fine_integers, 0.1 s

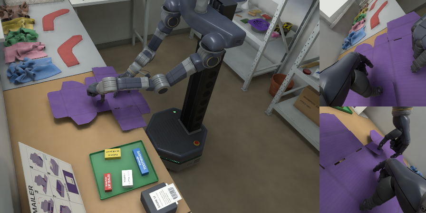R 492 7 18, 20 0 -98, 95 25 19, 65, tips 15 -11 123, 15 94 126, 6 43 74, -10 40 66, -21 39 59. L 638 29 60, 3 -10 -99, -33 94 -11, 38, tips 16 -10 125, 15 -84 125, 6 -43 74, -10 -40 66, -21 -39 60. Base. Camera 884 1058 1087, -38 -59 -72, -89 45 10
49155,736,1786,18223,23512,1790,6523,1526,-1135,12296,1532,9443,12612,632,4335,7435,-990,3994,6588,-2089,3907,5931,63807,2944,5978,-5311,30762,-1686,3838,1566,-1041,12501,1508,-8409,12549,634,-4349,7411,-986,-4007,6594,-2148,-3907,5950,0,0,0

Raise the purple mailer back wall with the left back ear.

49225,660,1289,18192,23489,1782,5013,1517,-541,12400,1547,9083,12668,633,4336,7445,-995,3996,6602,-2103,3911,5946,63957,2675,5507,-5354,30745,-1661,3737,1621,-1176,12510,1510,-8427,12550,635,-4350,7422,-988,-4009,6605,-2091,-3904,5873,-2,0,0
